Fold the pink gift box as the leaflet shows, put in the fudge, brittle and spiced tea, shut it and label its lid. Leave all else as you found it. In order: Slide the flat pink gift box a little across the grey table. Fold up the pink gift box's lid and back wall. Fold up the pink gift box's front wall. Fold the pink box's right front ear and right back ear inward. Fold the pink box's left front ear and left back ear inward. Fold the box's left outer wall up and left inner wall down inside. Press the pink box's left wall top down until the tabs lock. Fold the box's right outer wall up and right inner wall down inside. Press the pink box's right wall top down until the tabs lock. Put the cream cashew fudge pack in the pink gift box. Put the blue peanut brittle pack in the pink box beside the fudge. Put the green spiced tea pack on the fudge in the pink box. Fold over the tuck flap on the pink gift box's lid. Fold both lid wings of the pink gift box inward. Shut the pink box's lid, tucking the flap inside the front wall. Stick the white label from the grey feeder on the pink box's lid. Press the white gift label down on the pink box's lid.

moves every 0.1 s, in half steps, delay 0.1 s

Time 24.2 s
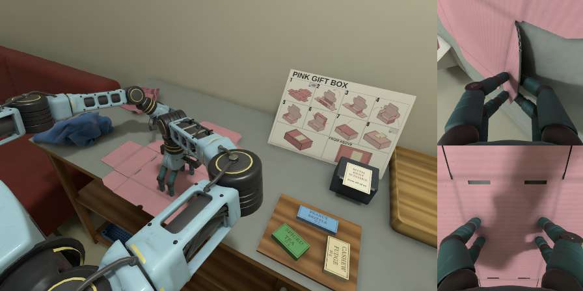C539 R475648383500600500451500413088t519447632i519551631m481551631r481449632e513578318 L466645454567571521426563523002t519510632i519492632m481492632r481509632e378594387

Lt500494498i500504498m500505498r500495498
Rt500506500i500490501r500509500 Lr500494497
Li500505498m500505498
Rt500489499i500517499m500517499r500482498 Lt500492497i500511495m500511495r500489495
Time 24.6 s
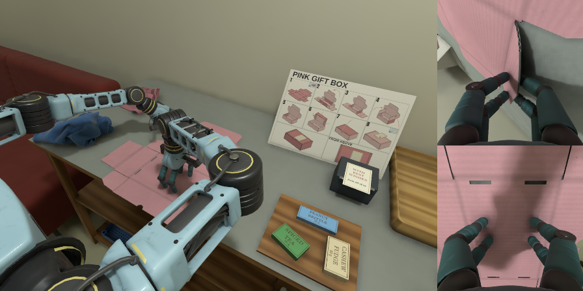C539 R475648383500600500451500413065t519457632i519539632m481538632r481463632e513578318 L467646454567571521426563523000t519508631i519492631m481492631r481508631e378594387

R501506498i500521498m500520499r500482499 Lt500489495i500516492m500516492r500484492
R500516497500502500500i500523497m500516499r500485499 L498496496
R501520496i500517496m500506499 L497496495m500516492
R500518494i500511497
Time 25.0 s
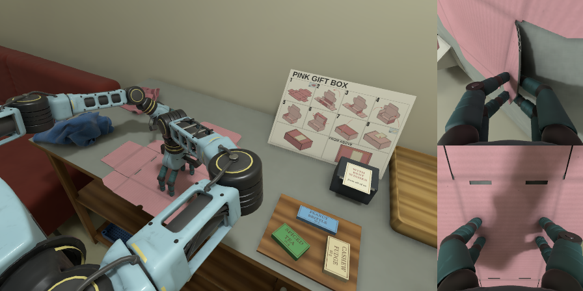C539 R475648383500600500450500413097t519446631i519559630m481553631r481447631e513578318 L466645454567571521426563523000t519508631i519493631m481492631r481507631e377593388

Ri500498500
Ri500493502
Ri500492502
Ri500494501r500498499
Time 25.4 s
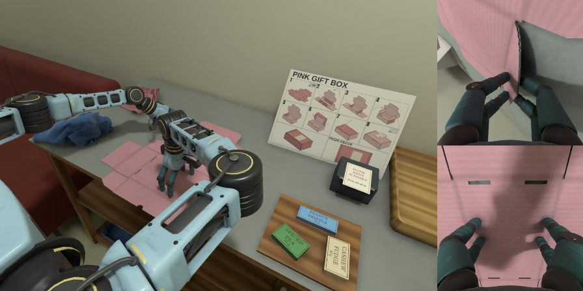C539 R475649383500600501450500413095t519446631i519557630m481553631r481447631e513579318 L466645454567571521426563523000t519508631i519493631m481493631r481507631e377594388

Rm500503500 L498492496504504498500
L498474490516516493500
Rt500500499i500498501 L494452482530526486500
Ri500498501m500503500r500501500 L491436474537532484500
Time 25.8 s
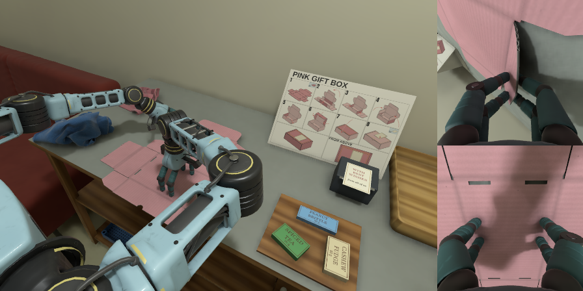C539 R475649383500600500450500413093t519446631i519555631m481553631r481445631e513579318 L466641453572566522431563534000t519507631i519493631m481493631r481507631e372594388

L486428467540534484500
Ri500497501 L480424459539534486500
Rt500500501r500501501 L476426451539532488500
Rm500503500 L472430444539528491500r500487494e423486492
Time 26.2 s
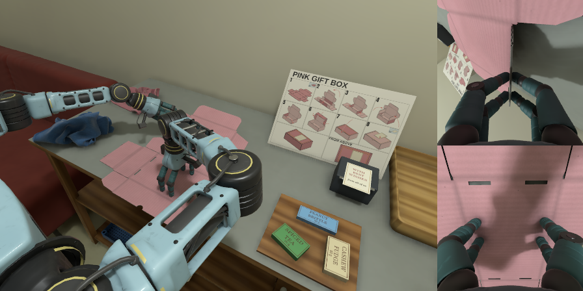C539 R475649383500600500450500413093t518446630i519555631m481554631r481445630e513579318 L463628447582553522446557562000t519507631i519493631m481493631r481506630e357594388

Ri500496501 L468436439541526493500
L465444433539524494500
L462452431539522497500
Rr500502501 L459462428539524497500
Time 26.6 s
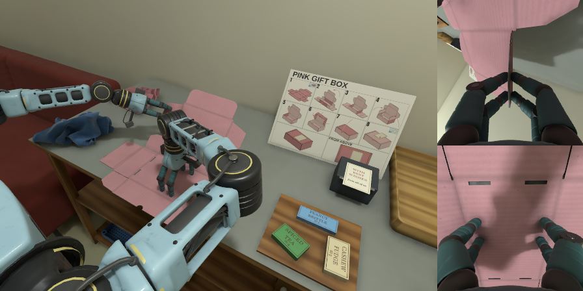C539 R475649383500600500450500413093t518446631i519555631m481554631r481445631e513579318 L457617436587543524458540582000t519507631i519493631m481493631r481507630e342591385

Ri500496501 L459472428541528495500
L458482430541532495500
L456490431541534495500i500517490r500486493
Ri500495501 L457498434543536500500
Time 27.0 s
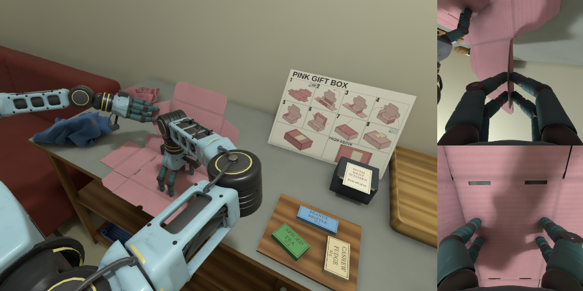C539 R475649383500600500450500413093t518446631i519555631m481554631r481445631e513579318 L448613423592533518475517595000t519506630i519492632m481494630r481508630e329592379

L469502453531530503500
Rr500503500 L498502496501518508500
Rt501500500i500495501m500504500 L526502538471506512500t500496498i500512494m500508496r500491496e551502533
L540504564454498516500t500499500i500502500m500501500r500498500e577498548
